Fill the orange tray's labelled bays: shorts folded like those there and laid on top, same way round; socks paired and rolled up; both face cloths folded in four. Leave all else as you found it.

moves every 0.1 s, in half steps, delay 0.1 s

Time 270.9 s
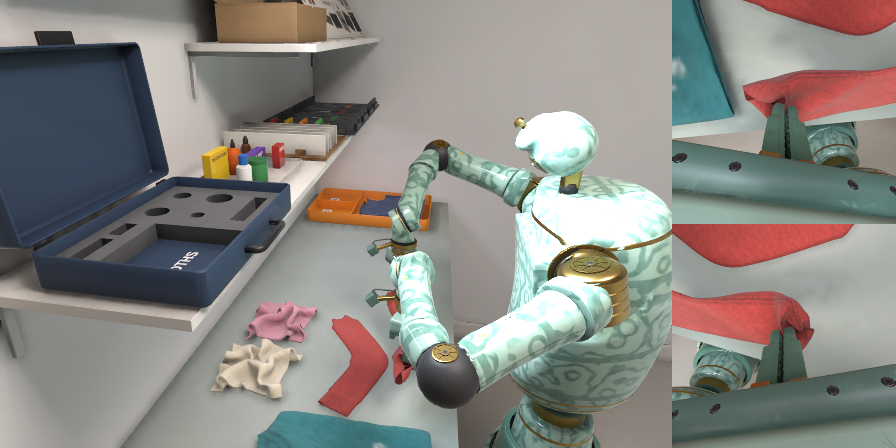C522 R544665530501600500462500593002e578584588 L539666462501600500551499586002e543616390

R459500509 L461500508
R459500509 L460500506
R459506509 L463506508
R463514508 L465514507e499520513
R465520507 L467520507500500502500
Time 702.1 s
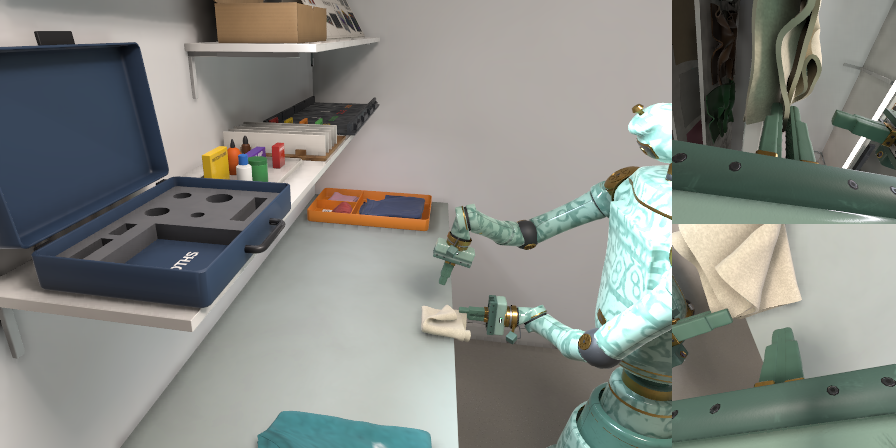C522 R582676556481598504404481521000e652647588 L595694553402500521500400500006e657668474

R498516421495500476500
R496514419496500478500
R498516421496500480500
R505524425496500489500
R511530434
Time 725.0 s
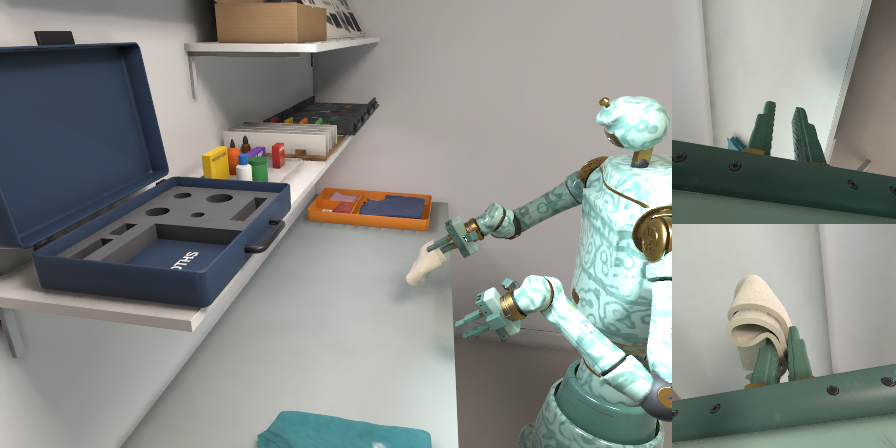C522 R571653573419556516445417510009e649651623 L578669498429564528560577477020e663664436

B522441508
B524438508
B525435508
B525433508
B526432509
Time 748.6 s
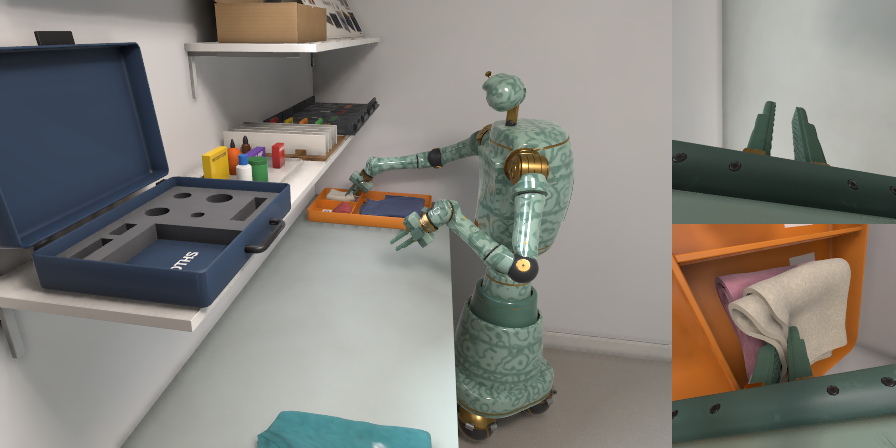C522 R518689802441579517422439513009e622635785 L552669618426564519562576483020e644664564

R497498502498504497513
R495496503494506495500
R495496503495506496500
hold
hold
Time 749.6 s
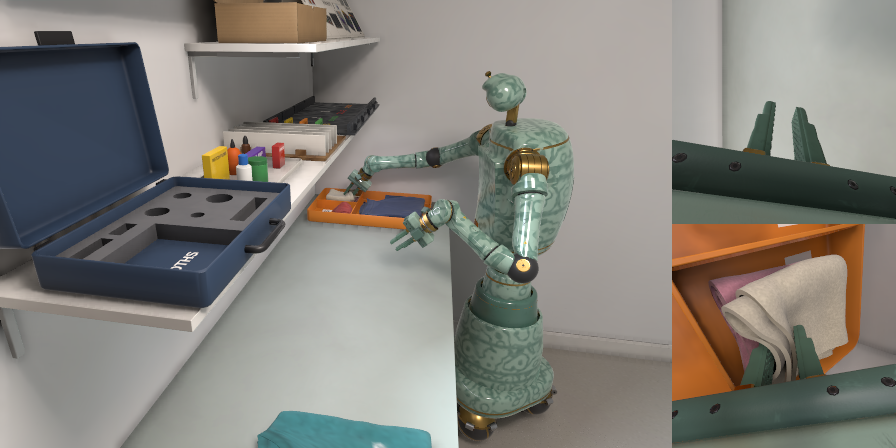C522 R518688802444581516421442518022e620634784 L552669618426564519562576483020e644664564

R507496500495504493500
R507496500495504493500
R508496497495504493500
R509496499497504495500
R504498499498502497500
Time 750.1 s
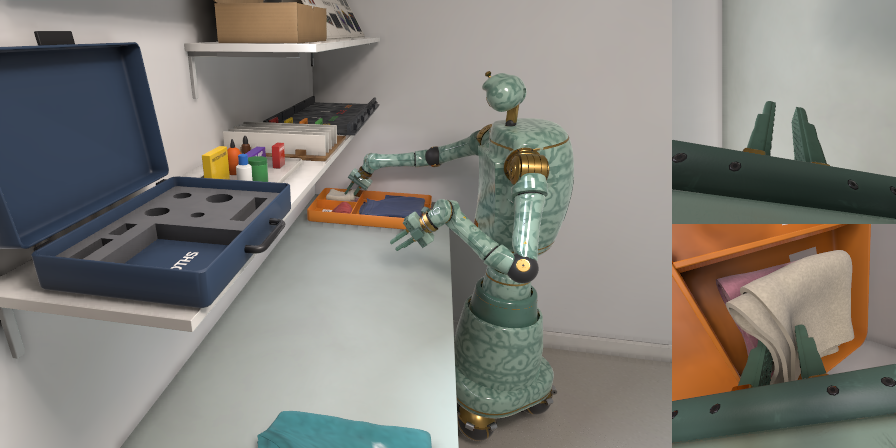C522 R520688802449585515418447523025e619633784 L552669618426564519562576483020e644664564

hold
hold
hold
R507496500499500498500
R512494499499500496500
R513494498498500494500
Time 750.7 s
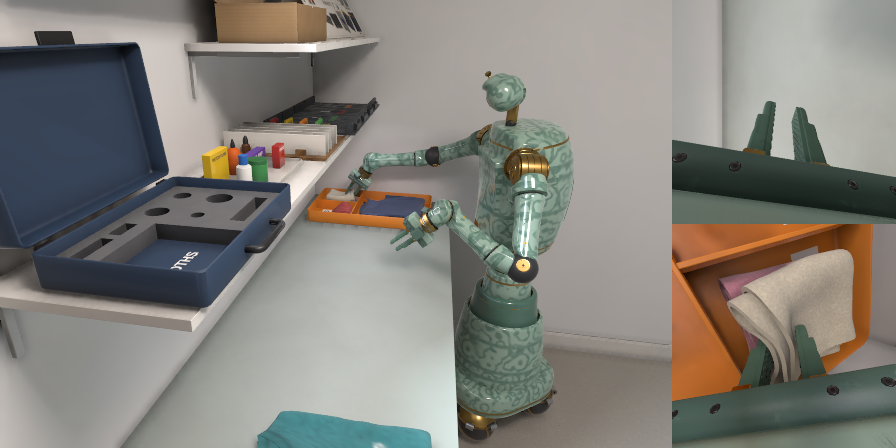C522 R520687802450585514418448524025e619633784 L552669618426564519562576483020e644664564

R512494496498500494500
R510492497498500494500
R509492499
R509490499500500497500
R509490499499500496500
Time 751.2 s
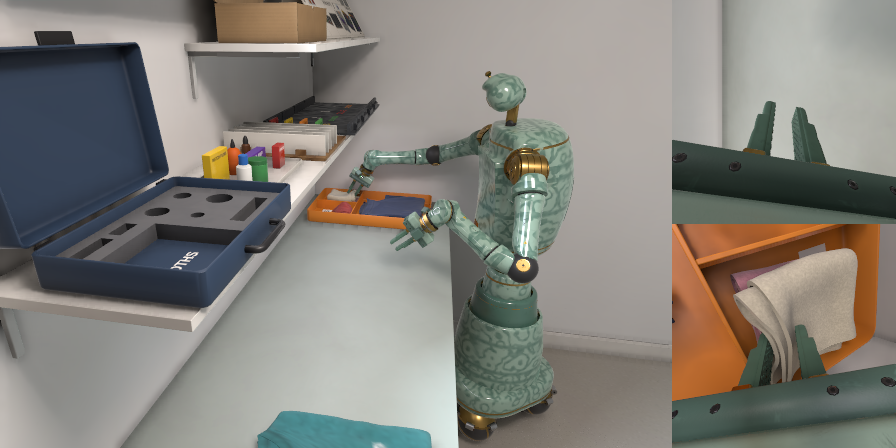C522 R523686801454588513416452524025e620632785 L552669618426564519562576483020e644664564

R508490497
R506490498499500498500
R506490501
R504488499
R504488499
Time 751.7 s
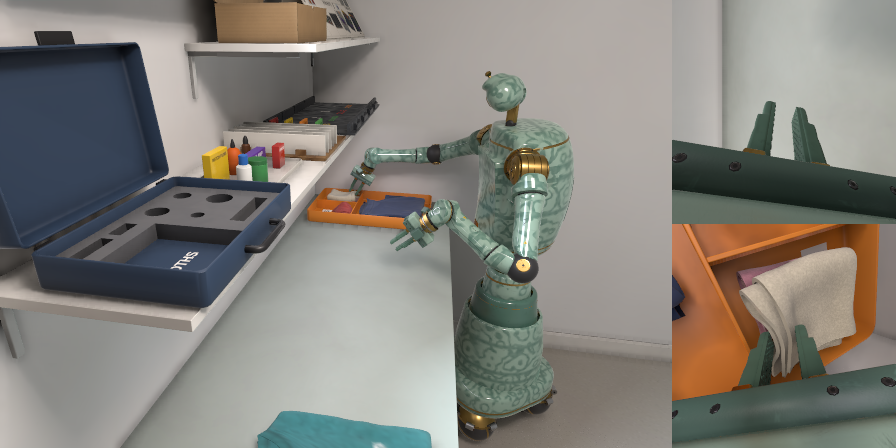C522 R525683801456589513415454525025e621631787 L552669618426564519562576483020e644664564

R502486499
R502486499
R502488499
R503488500
R503488500501500502500
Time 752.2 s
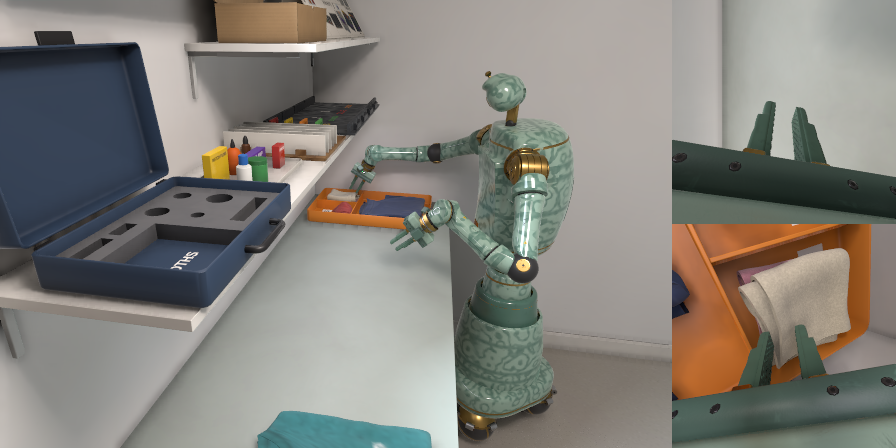C522 R525680801456589513415454525025e622630788 L552669618426564519562576483020e644664564

R503488500
R503488500
R502486499
R503488498
hold
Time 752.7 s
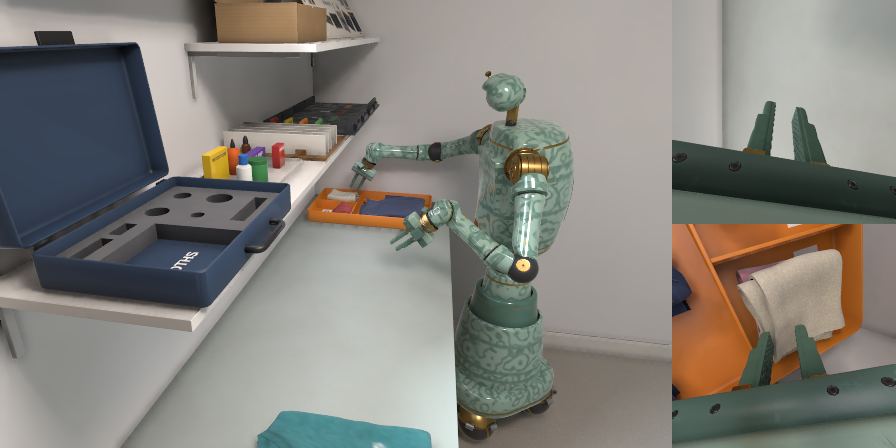C522 R526677801455588513415453524025e623629789 L552669618426564519562576483020e644664564

hold
hold
R498498497502502496492
R497498495507504490484
R495498493510506486500
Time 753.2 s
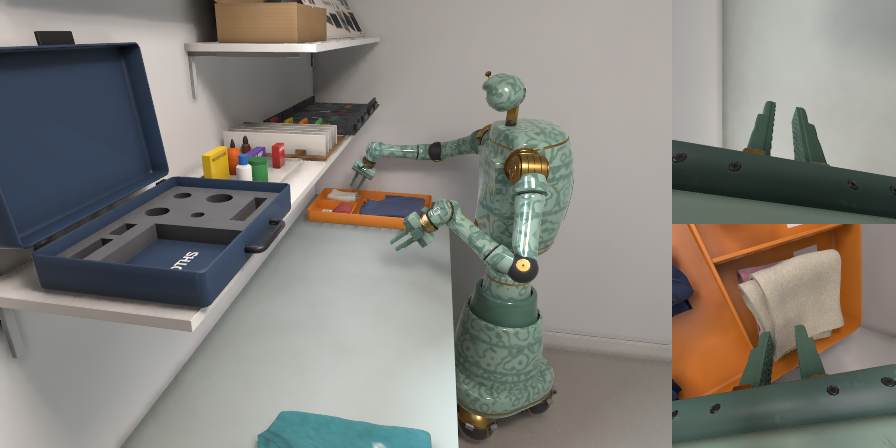C522 R526676800457589515414455525008e620628788 L552669618426564519562576483020e644664564

R495498493508506487500
R497502495507504490500
R497508495507504493500
R496512498507504495500
R496512498507502495503
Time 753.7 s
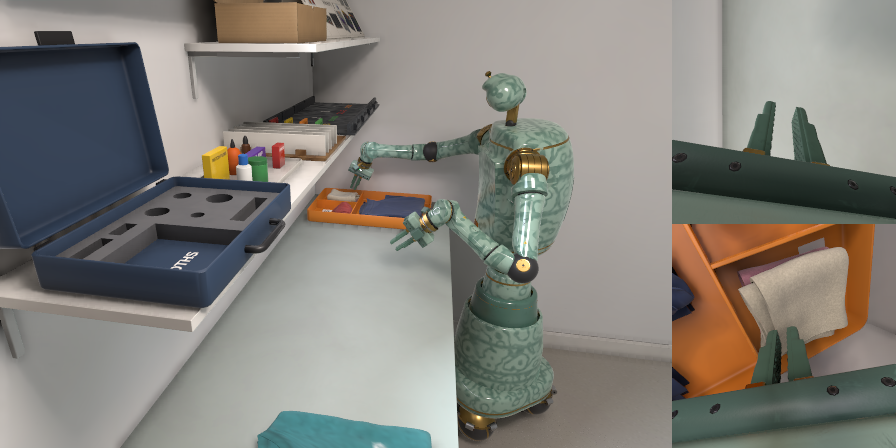C522 R524677799467592523411462526008e614628783 L552669618426564519562576483020e644664564

R497512500507502495503
R497512500504502495488
R496512498504502495500
R496512498507502495500
R497514500
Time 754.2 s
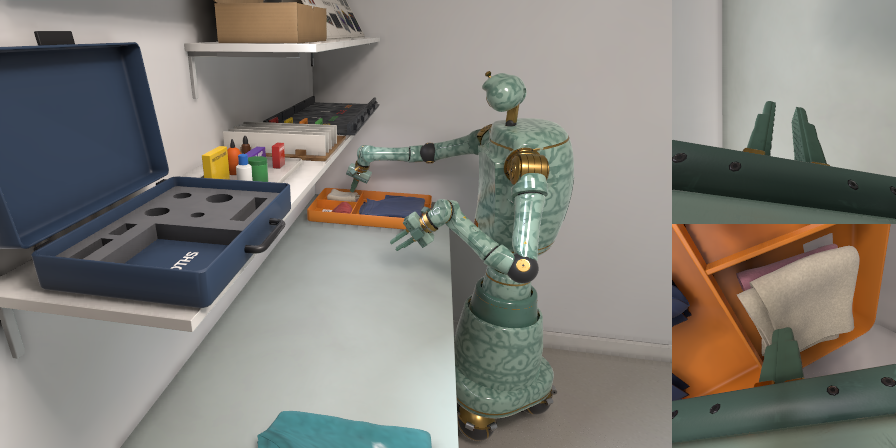C522 R523681798472592527410465526000e610628779 L552669618426564519562576483020e644664564

R500514500502502499500
R501514502
R501514502
R501514502
R500514500
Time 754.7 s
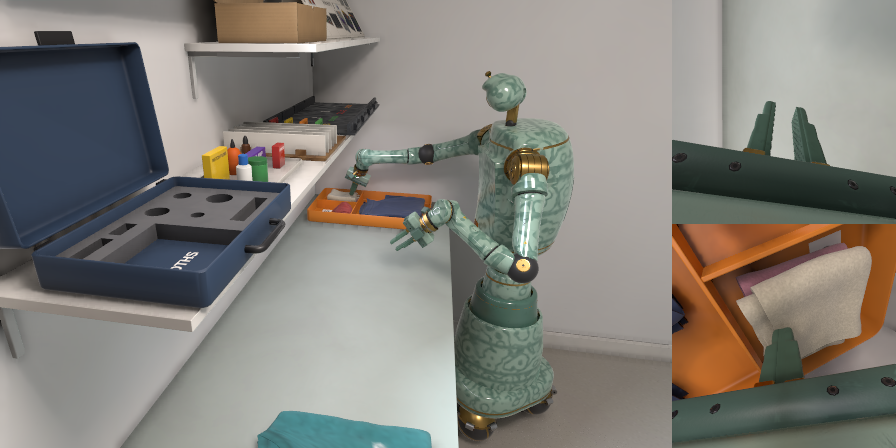C522 R523685799473592529410466526000e610629777 L552669618426564519562576483020e644664564

R500512500
R501512502
R503508500
hold
hold
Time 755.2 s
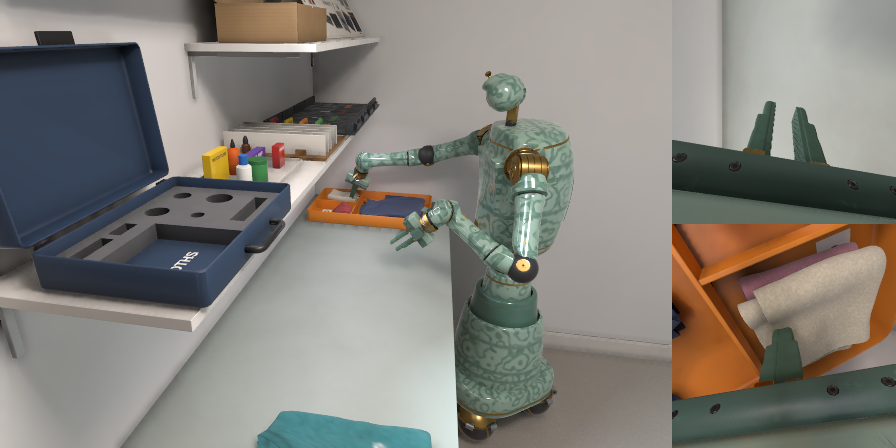C522 R523688799473592529410466526000e610630776 L552669618426564519562576483020e644664564

hold
R501498504
R503498510
R502498513502500499500
R504500512
R503500510503502500500
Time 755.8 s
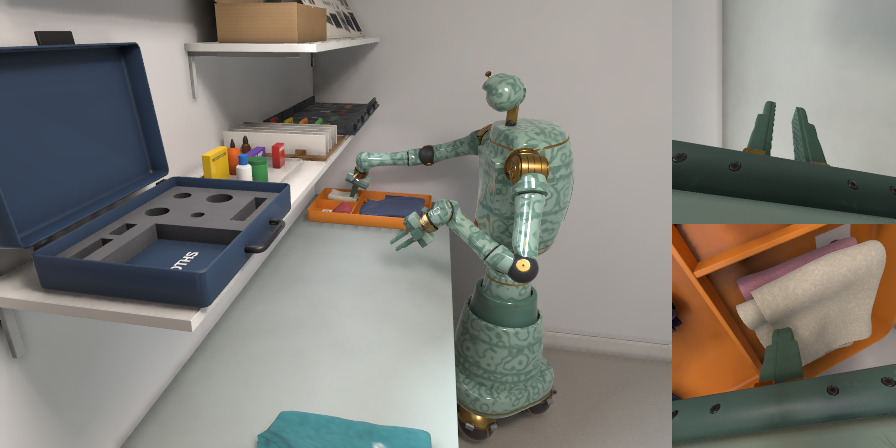C522 R523688801474592530410466526000e609630777 L552669618426564519562576483020e644664564

R504498512503502500500
R504498512
R504498512503500498500
R504498512
R503500510503502500500
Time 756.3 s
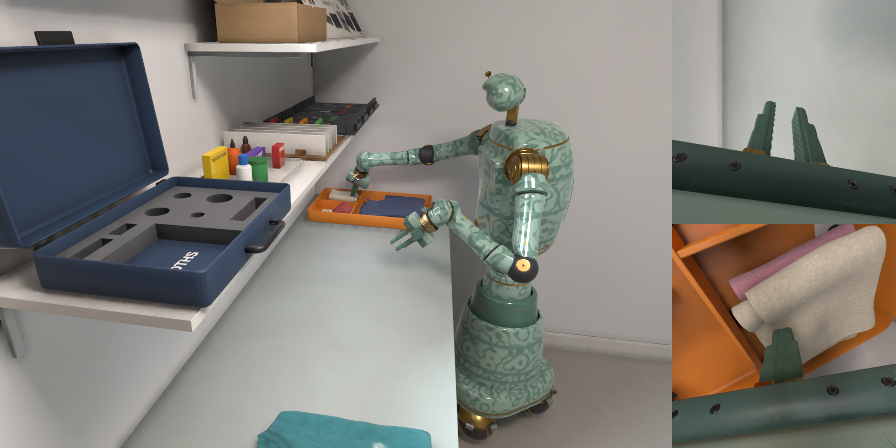C522 R524688804475591532410466526000e609629777 L552669618426564519562576483020e644664564

R502500513
R502500513502500499500
R502498513502500499500
R503500510
R504500512503502500500
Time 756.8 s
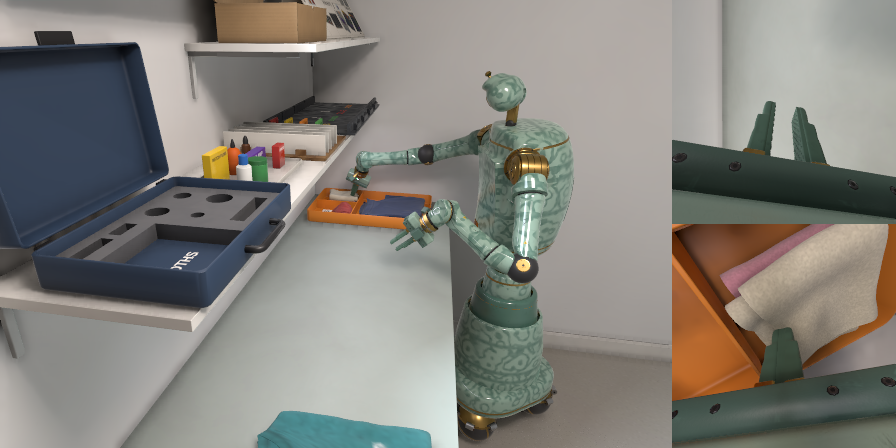C522 R525688807475591533410466526000e609629777 L552669618426564519562576483020e644664564

R504500512
R504500512502500499500
R503500510502500499500
R502500506
hold
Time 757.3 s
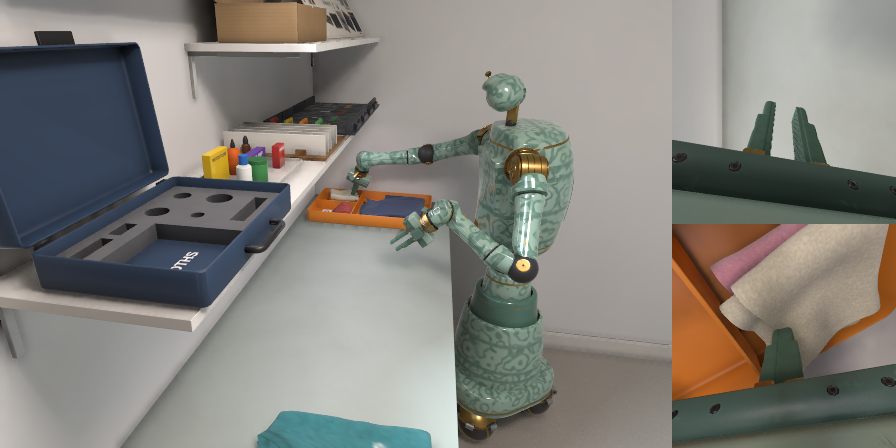C522 R525688810476591535410466526000e609629777 L552669618426564519562576483020e644664564

hold
hold
R502502499
R500506497503500500500
R499506496
R500502493500500500500
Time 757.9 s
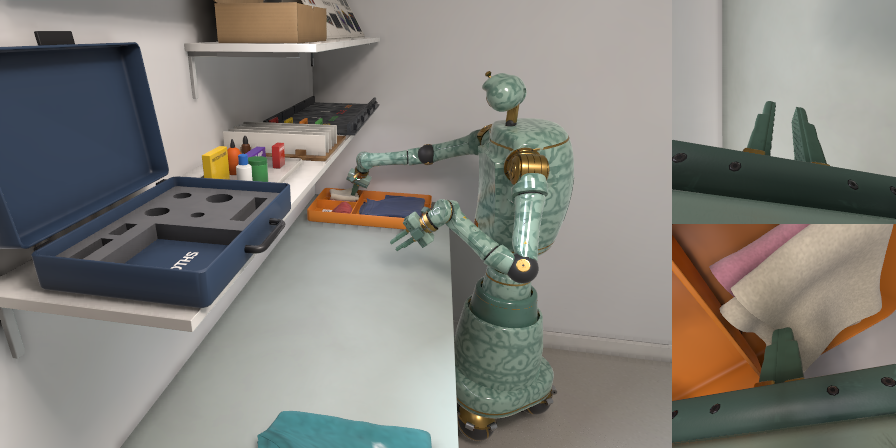C522 R525689810476590536410465526000e609629777 L552669618426564519562576483020e644664564

R500500490
R497500490498500501500
R497500490
R499498491497500500500
R500500490497498500500
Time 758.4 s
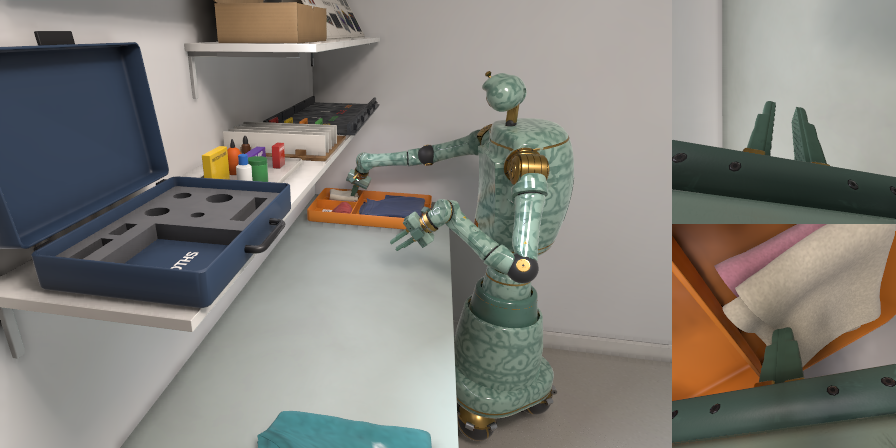C522 R525689807476590535410466526000e609629776 L552669618426564519562576483020e644664564

R499500491
R499500491498500501500
R497498490
R500498493498500501500
R500500497
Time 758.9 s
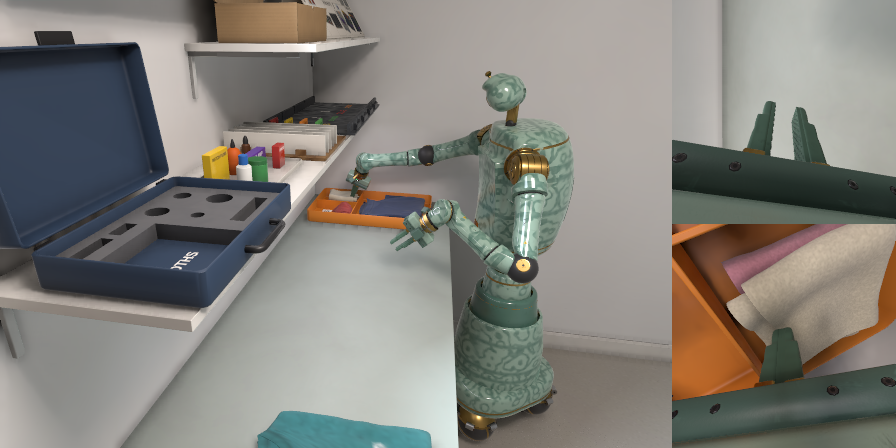C522 R524689805475591534410465526000e609630776 L552669618426564519562576483020e644664564

hold
hold
R502492499
R500484497499498498500
R500480497
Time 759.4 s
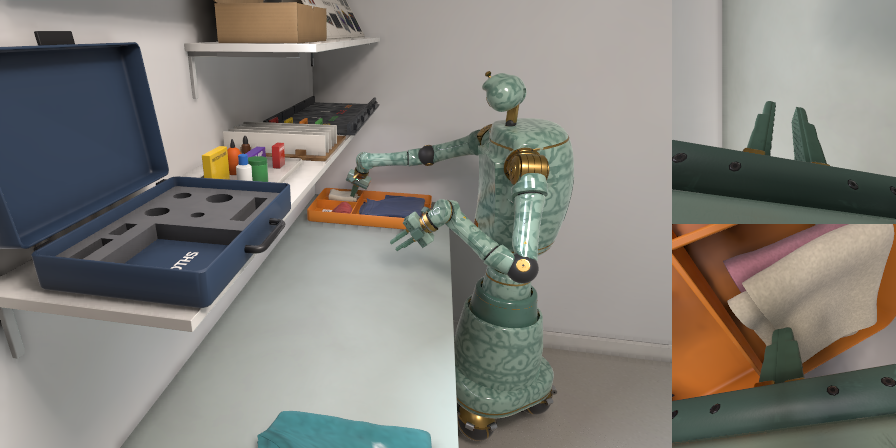C522 R524688805475591533410465526000e610630777 L552669618426564519562576483020e644664564

R500480497
R503480498498500501500
R505480497497500502500
R505482494497498502500
R506482491497498502500
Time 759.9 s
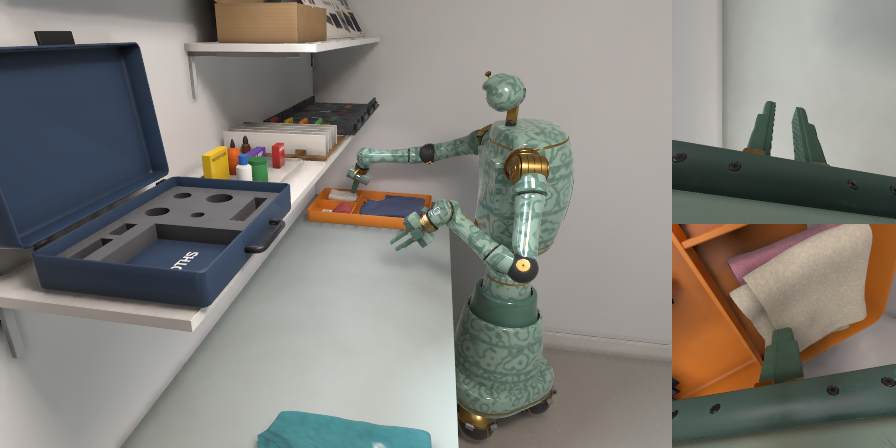C522 R525683803474591531410465526000e612629780 L552669618426564519562576483020e644664564

R506482491495498503500
R507484493496498505500
R507484493496498505500
R507484493496498505500
R506482491495498503500
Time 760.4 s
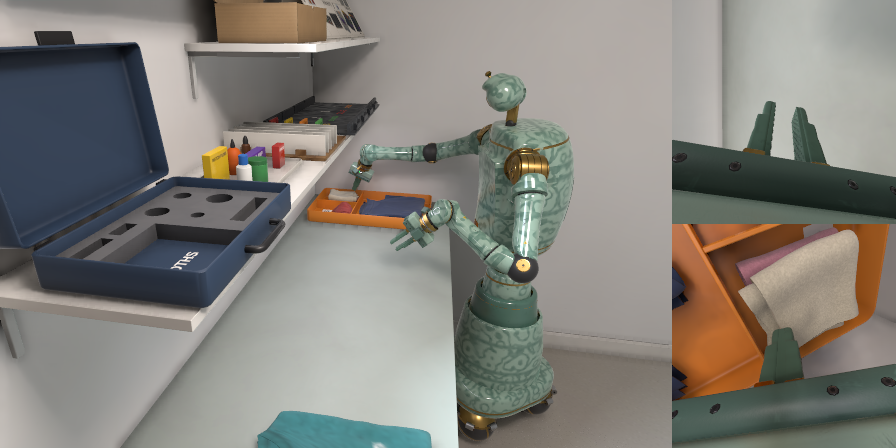C522 R526679801470591528411462525000e615629783 L552669618426564519562576483020e644664564

R505482494495498503500
R506484491496498505500
R507486493496498505500
R505490497
hold
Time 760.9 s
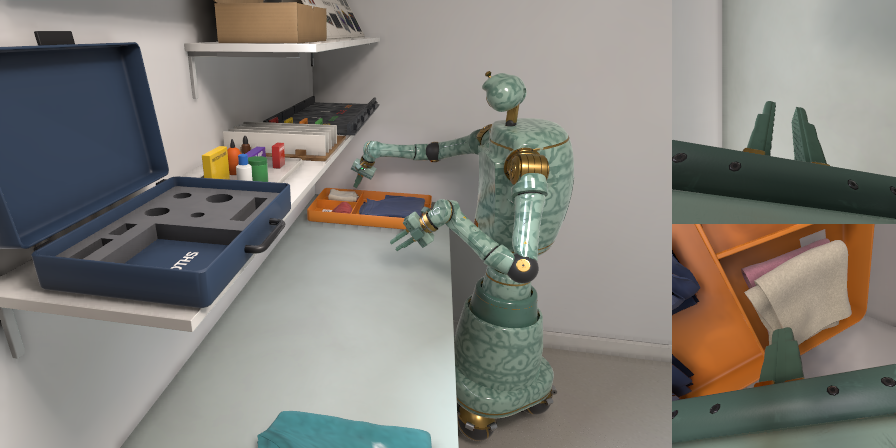C522 R528675800465591524412460525000e619628787 L552669618426564519562576483020e644664564

hold
R512472486497496510511 L500500500500500500503
R526446471493490522521e559486549 L500498500500500500507
R534434466493488527500 L503498500
R532436462491488526508 L503498500500500500504
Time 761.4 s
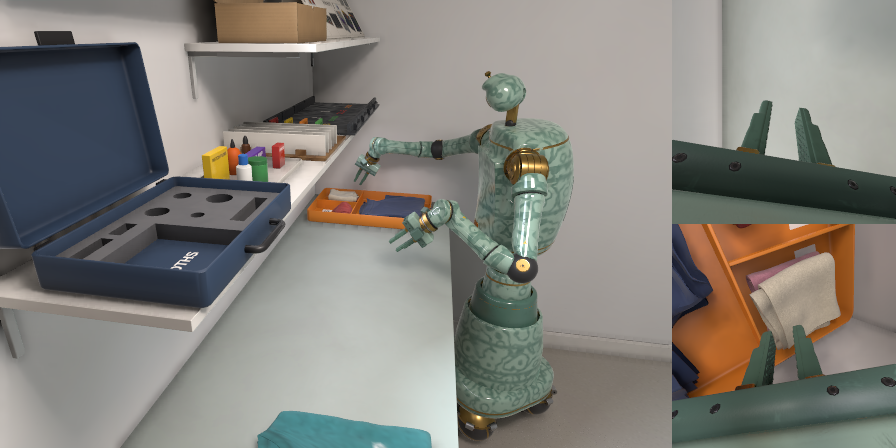C522 R532665795453586519417449522021e629626794 L552669618426564519562576483027e643664564

R525448453493490522500
R518460443497492517506 L500500500500500500504
R500500500498500501500
hold
hold
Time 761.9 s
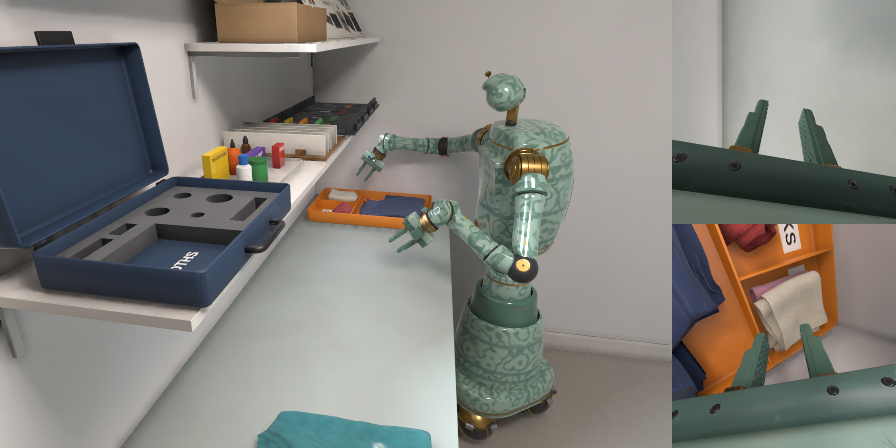C522 R533661791447583516419444521035e633625797 L552670618426565519562576483035e644664564

R503498498
hold
R501498502
B498503500
L501498502 B496509500
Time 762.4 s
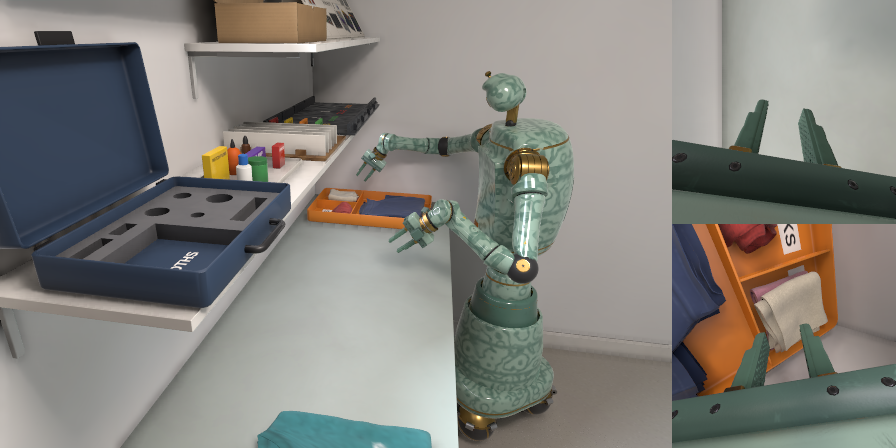C522 R534661791446583516420444521035e634625797 L552669617426565519562576483035e644664564

B494514500
B491520500
B488525500
B486530500
B484534500
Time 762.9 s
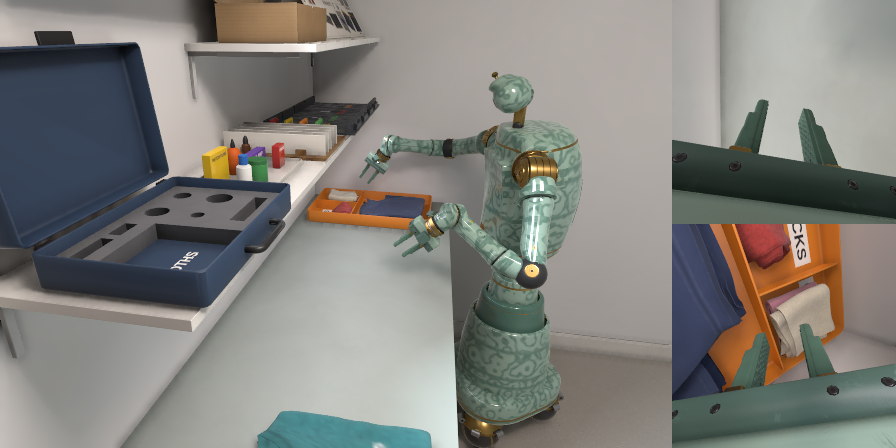C522 R538661781446583516420444521035e637625788 L556669607426565519562576483035e647664556

B482539500
B481542500
B479545500
R502498499 B478548500
B477549500
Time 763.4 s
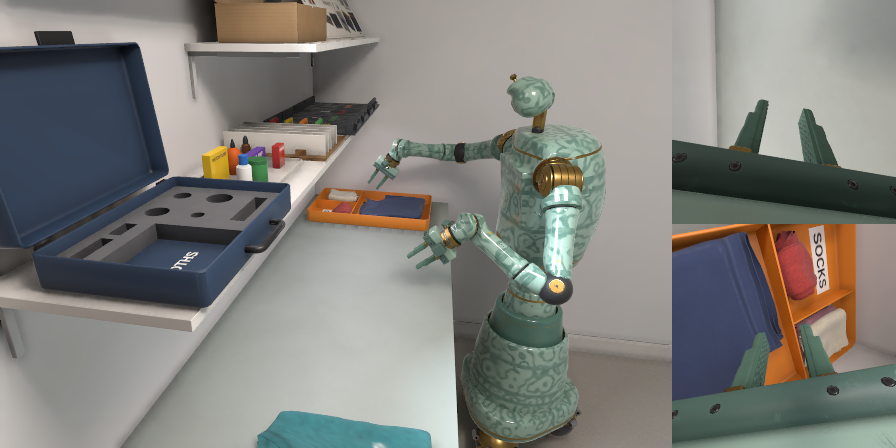C522 R546661758446583516420444521035e645625766 L564669585426565519562576483035e655664534

B476550500
B476551500
B477551500
B477549500
B478547499
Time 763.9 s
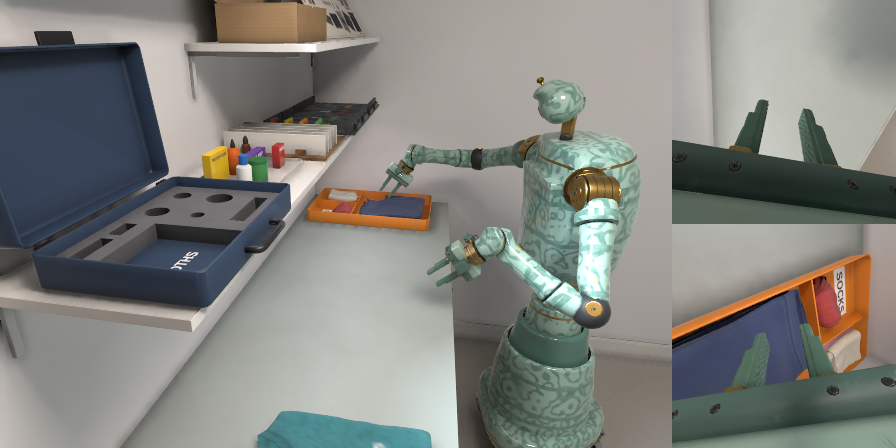C522 R557661730446583516420444521035e656625739 L575669556426564519562576483035e666664506

B479546499
B480543500
B482539500
B484534500
B486530500
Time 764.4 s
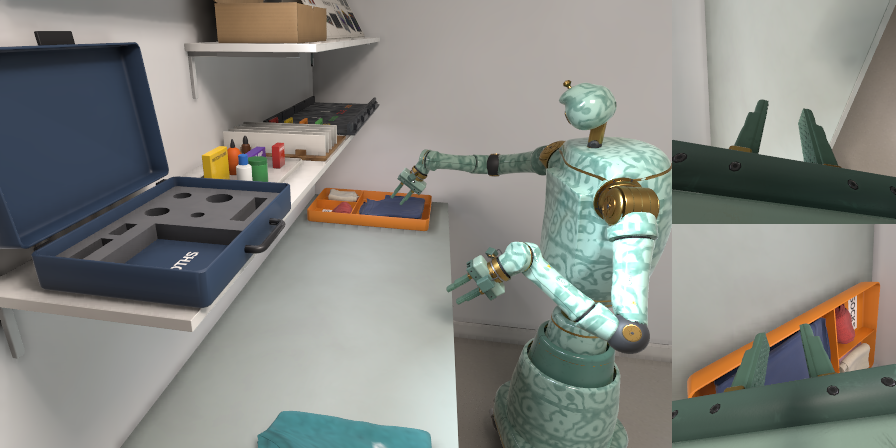C522 R567661704446583516420444521035e667625711 L585669531426564520562576483035e676664478

B488526500
B491521500
B493515500
B496509500
hold
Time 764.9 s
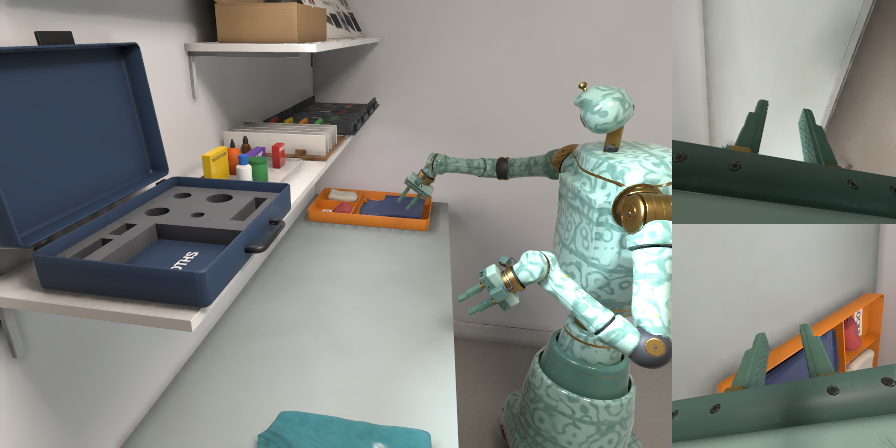C522 R571661694446583516420444521035e670625701 L588669521426564520562576483035e680664468

hold
hold
hold
R504498495500500500540 L502498499500500500540
R510504473501496504540 L500500500500500500540
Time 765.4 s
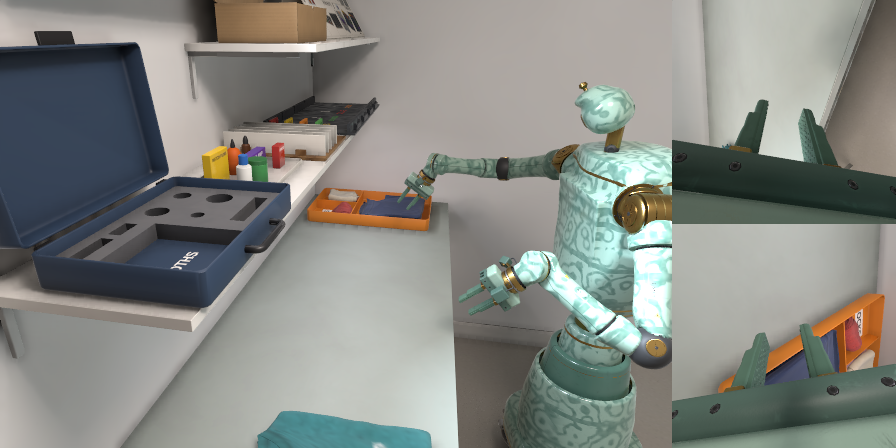C522 R571661694446583516420444521037e670625700 L588669521426565519562576483036e680664467

R520508449501494509528 L500500500500500500531
R525508435500492510500
R526508433500492510500
R527510434501492512500
R525510435501492512500
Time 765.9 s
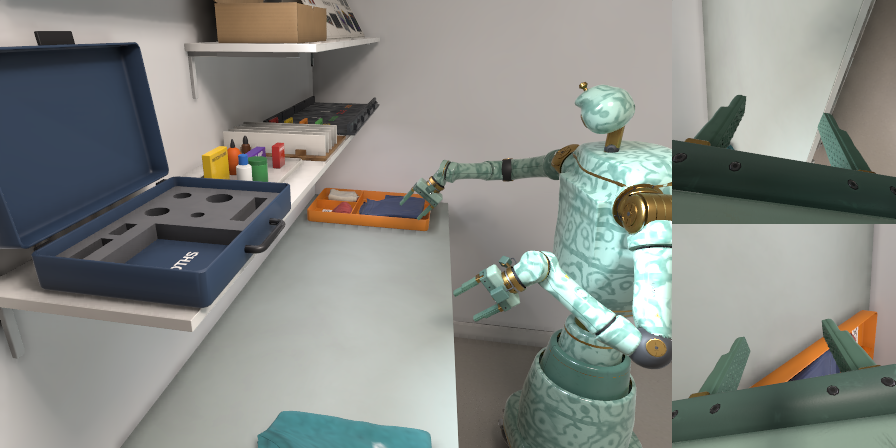C522 R576663678438577513424436515080e676627702 L588669521426565519562576483080e680664467

R524508434500492510500
R526508433500492510500
R527510434500494510500
R525510435501492509500
R525508435501492509500
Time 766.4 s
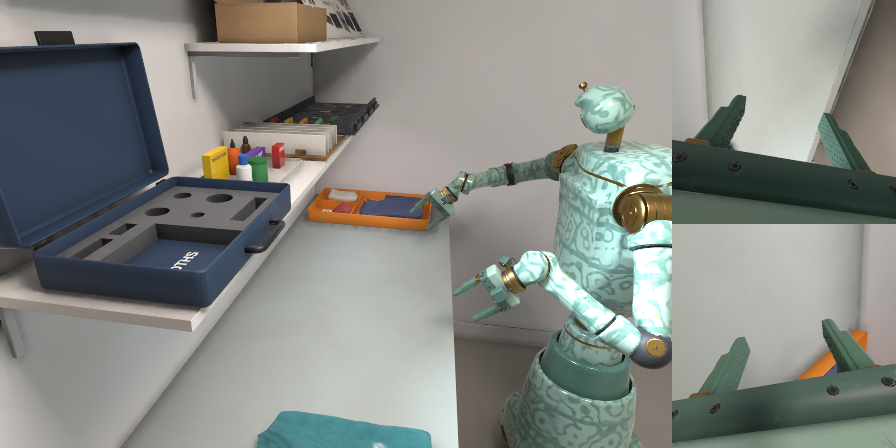C522 R583666660430571510430429509080e678631700 L588669521426565519562576483080e680664467

R524508434501492512500
R525508435501492512500
R523506439500494510500
R516504461499496506500
R507502485
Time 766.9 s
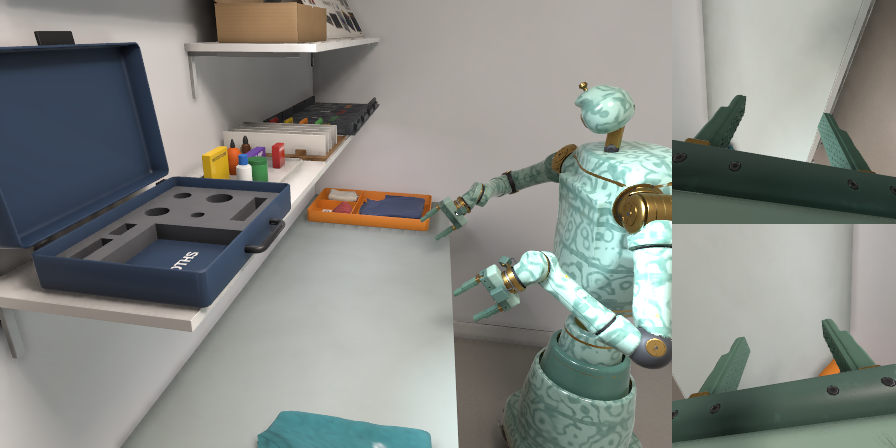C522 R588668645424564506436423505080e677638696 L588670521426565519562576483080e680664467

hold
hold
hold
hold
hold
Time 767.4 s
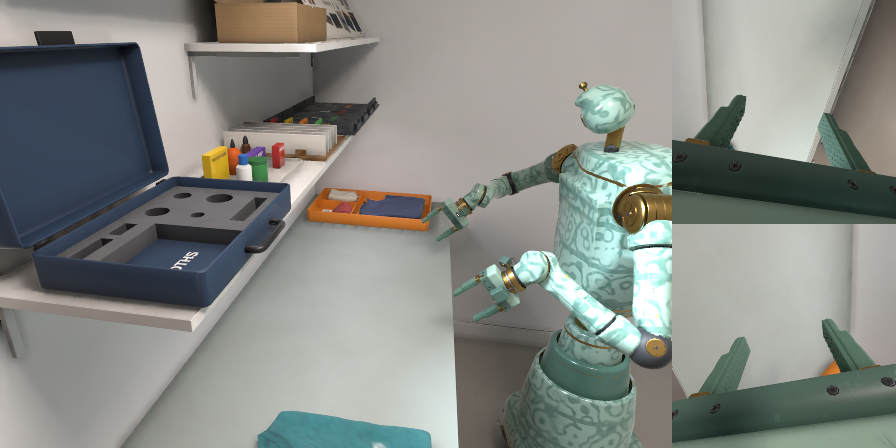C522 R588668645424564505436423505080e677638696 L588669521426565519562576483080e680664467

hold
hold
hold
hold
hold
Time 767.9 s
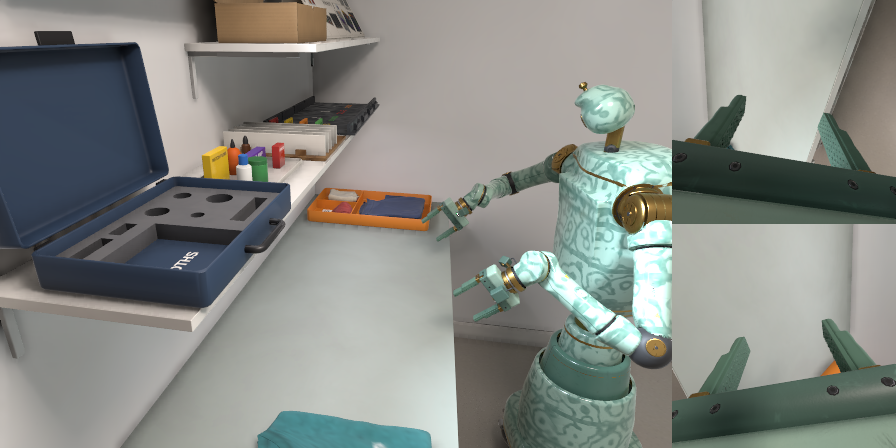C522 R588668645424564505436423505080e677638696 L588669521426565519562576483080e680664467

done
